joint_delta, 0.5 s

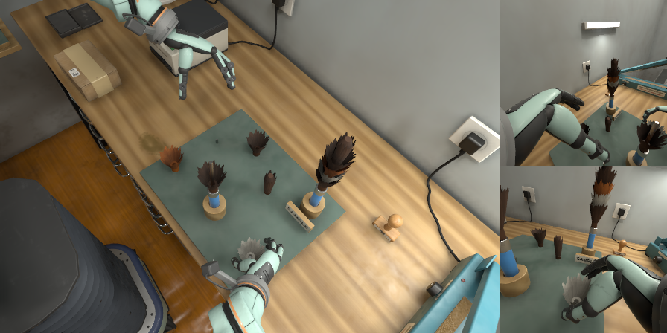R joints 46 88 -66 118 45 -21 99, 475 -262 81, 6 57 -82, 100 -9 0, 63, tips 13 2 105, 17 78 105, 3 77 105. L joints 93 56 -70 102 96 -48 81, 540 -1 283, -17 -59 -79, -96 28 0, 81, tips 13 7 104, 18 -86 105, 3 -86 105. Torso joints 224. Base. Camera 336 -392 764, 32 38 -87, 82 -57 5

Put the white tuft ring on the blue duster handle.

R510500490498514501491470t500508500i501492500m500491499 Lt500500500i500500500m500500500 B500500500
